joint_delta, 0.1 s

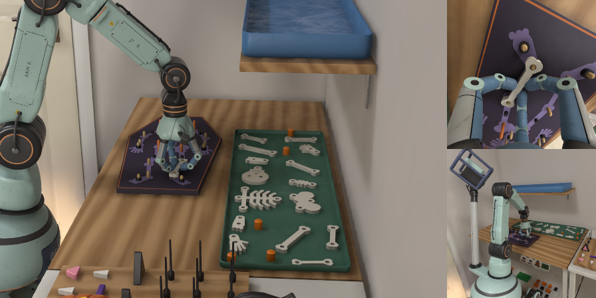R joints -11 -4 123 -4 47 -158, 362 60 21, 0 -1 -100, -99 15 -1, 14, tips 0 -17 132, 13 7 132, -12 8 132. Torso joints 28. Base. Camera 565 -1535 745, -5 92 -38, 100 5 1

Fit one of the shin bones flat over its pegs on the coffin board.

R500504504499491500498t500501499i500499500m500499499 B500500500
